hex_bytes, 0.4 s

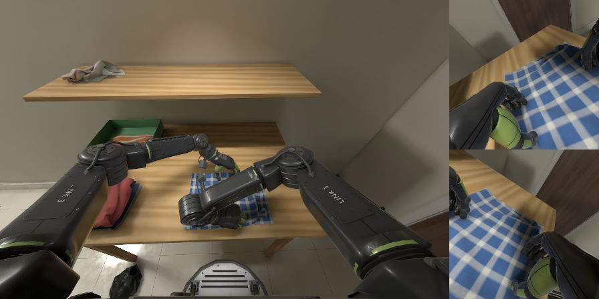R 16 587 217, 0 99 16, 100 -1 7, 51, tips 15 14 124, 21 80 125, 4 81 125, -13 81 122, -28 82 109. L 9 588 386, 3 99 -16, -100 2 -7, 52, tips 15 -13 124, 21 -80 125, 4 -82 125, -13 -81 121, -28 -80 109. Base. Head 0 46. Camera 604, 0 72 70, 100 0 0

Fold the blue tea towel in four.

7FC7FD7F38008008009758028448017FF7A78008017D17F68017AA8007FF7A18008028037F28008008009318037D78017FF8598008028237F680485D801800880801800800800800800
